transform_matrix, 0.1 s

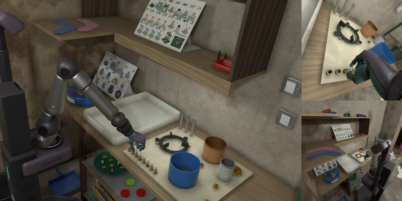R 433 -279 63, 0 0 -100, 87 -49 0, 11, tips 15 28 124, 15 65 126, 6 43 74, -9 40 66, -21 39 60. Base. Camera -363 -1188 1008, 61 64 -46, 75 -65 9
matrix: 0.494 0.870 -0.001 0.433 0.870 -0.494 0.003 -0.279 0.002 -0.002 -1.000 0.063; gripper: 0.011; thumb: 0.015 0.028 0.124; index: 0.015 0.065 0.126; middle: 0.006 0.043 0.074; ring: -0.009 0.040 0.066; little: -0.021 0.039 0.060
base: 0.000 0.000 0.000

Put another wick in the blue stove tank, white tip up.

gripper: 0.004; thumb: 0.015 0.032 0.124; index: 0.015 0.059 0.126; middle: 0.006 0.044 0.074; little: -0.021 0.038 0.059
